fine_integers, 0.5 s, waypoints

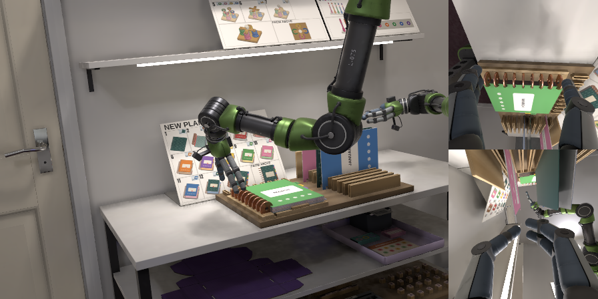R 581 -208 998, 3 99 -15, -100 3 2, 7, tips 0 -13 145, 12 12 146, -12 12 147. L 492 408 896, -3 -23 -97, 99 -10 -1, 126, tips 0 75 145, 12 -74 147, -12 -74 146. Base. Camera -796 1016 1295, 89 -41 -21, -43 -90 -8
58150,-20808,99850,-12831,13445,11285,748,0,-1272,14518,1151,1206,14636,-1151,1165,14653,49246,40830,89569,22091,19998,-2697,12610,0,7513,14542,1152,-7425,14688,-1151,-7426,14634,0,0,0

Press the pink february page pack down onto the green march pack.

60100,-20535,94455,-13850,13503,11377,749,0,-1228,14511,1151,1168,14712,-1151,1152,14664,49380,44498,89325,21788,20438,-2356,12609,0,7459,14527,1152,-7426,14689,-1152,-7352,14630,-6,-1,-2
